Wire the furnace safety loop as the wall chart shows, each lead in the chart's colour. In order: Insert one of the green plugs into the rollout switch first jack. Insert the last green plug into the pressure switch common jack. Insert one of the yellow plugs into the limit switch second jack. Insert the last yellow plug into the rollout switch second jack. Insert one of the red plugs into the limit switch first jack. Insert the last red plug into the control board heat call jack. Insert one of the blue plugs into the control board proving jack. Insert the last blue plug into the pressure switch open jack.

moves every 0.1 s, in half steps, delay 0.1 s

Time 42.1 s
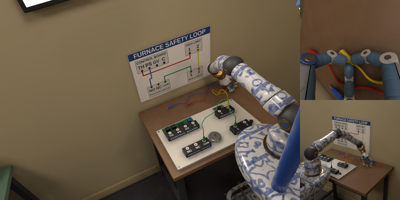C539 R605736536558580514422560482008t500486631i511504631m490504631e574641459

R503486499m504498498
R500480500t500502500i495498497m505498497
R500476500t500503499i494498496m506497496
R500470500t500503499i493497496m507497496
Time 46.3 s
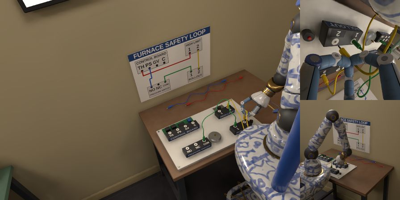C539 R589712444433573487428432483001t500493630i509503633m491503633e623589427

R503516497
R501516498
R500516500
R502516501
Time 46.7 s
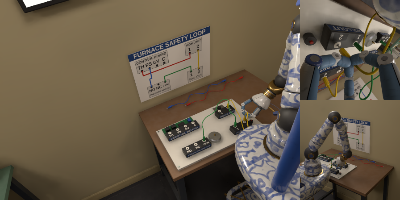C539 R590715444432572487430430483001t500493630i509503633m491503633e625592430

R500516500
R500518500e519516511
R499520502e526516510
R499522502e526518510
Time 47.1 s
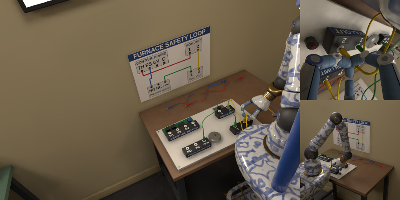C539 R590718444431572487430430483001t500494630i509504633m491504633e628594432

hold
hold
R497512501
hold
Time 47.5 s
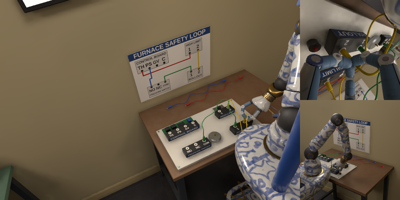C539 R590719444431571487431430483001t500495629i509505633m491505633e631595433

hold
R497508501t500507495m519489484
R497504501t500503497i486492489m514492488e510502498
R497502501t500495501i497498496m504498496e513502495
R497500501t500490503i504503499m496503499e513502495
R500498500t500490504i506504501m494504500e510500493
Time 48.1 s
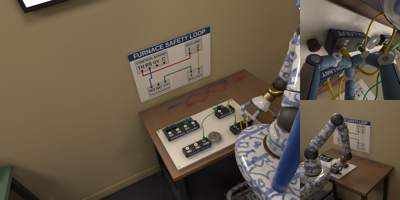C539 R590719444432572487430430483001t500494629i509505632m491504633e632595432

R504490500t500490504i506504501m494504501e509494489
R522470506t500495502m497502501e506482472
R544446514t500498500m498501500
R559418525502498496500t500494499i506503500m494504500
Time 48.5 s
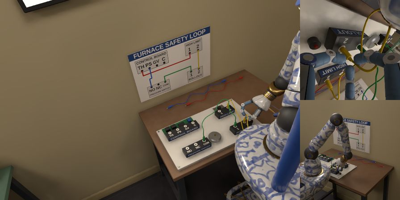C539 R592716445432572487430431483018t500482633i515508632m486508633e634593429

R563398540504496491500t500493500i506504500m493504500
R553394562508496482500t500494500
R539398582510494474500i503502500
R524416606513492466500
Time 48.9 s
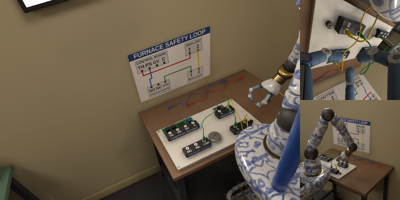C539 R604697453437577489425437479031t500476633i520512632m480512633e626583415

R514438623515490463500
R509460634517490459500
R507476638520490456500
R507486642522490453500
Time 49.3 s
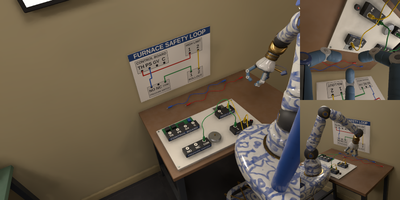C539 R610684477461592494413461469034t500475633i522513633m479512633e619582414

R510494641523490451500
R517502640523488449500
R522506640525488450500
R527516638524490452500
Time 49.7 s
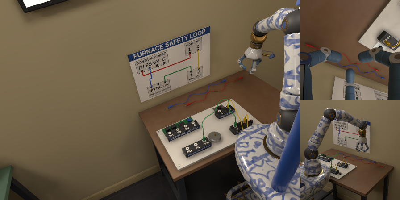C539 R614683506494600505409497458034t500475633i522513633m479512633e614588428

R529528634523490451500
R531546629522490453500
R532566618520490456500
R529592599520490461500
